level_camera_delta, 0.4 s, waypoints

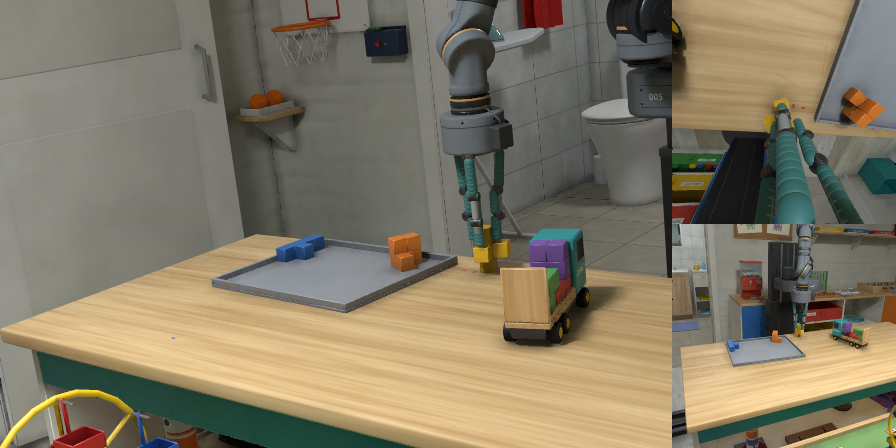R 179 465 1744, 0 100 1, -99 0 -14, 29. Base. Camera 533, -3 23 97, 99 12 0

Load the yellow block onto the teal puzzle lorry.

R500496500499500500490 B500499500
